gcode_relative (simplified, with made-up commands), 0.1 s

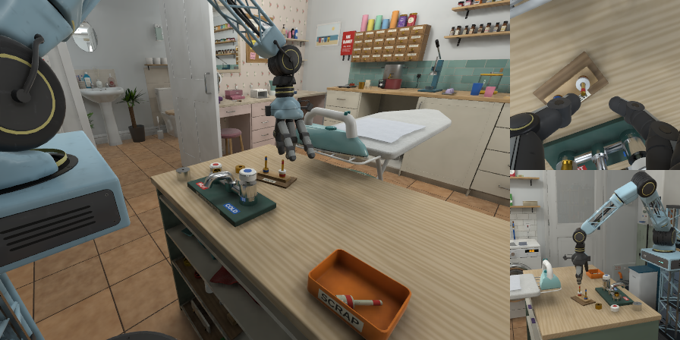R 699 58 125, -2 -9 -100, -41 -91 9, 37, tips 0 -31 176, 30 125 157, 0 29 178, -30 125 157. Camera 129 -455 386, 59 70 -40, 76 -65 -1

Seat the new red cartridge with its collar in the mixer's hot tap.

G91 G1 X1.3 Y1.8 Z0.1 A0.0 B0.1 C-0.3 S37.8
